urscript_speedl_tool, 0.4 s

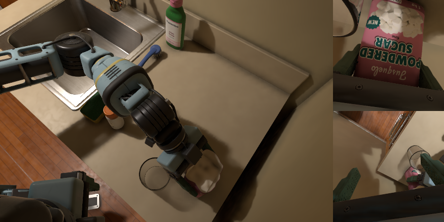R -114 343 -23, 0 100 0, -11 0 99, 110. L 90 522 86, 57 68 -46, 63 0 78, 87. Camera 611, 0 89 45, 100 0 0

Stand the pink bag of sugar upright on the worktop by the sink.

speedl(in_tool([0.000, 0.000, 0.000, 0.00, 0.00, 0.00]), a=5) # right
rq_move(0) # right
speedl(in_tool([-0.051, 0.000, -0.046, 0.00, 0.00, 0.00]), a=5) # left
rq_move(63) # left
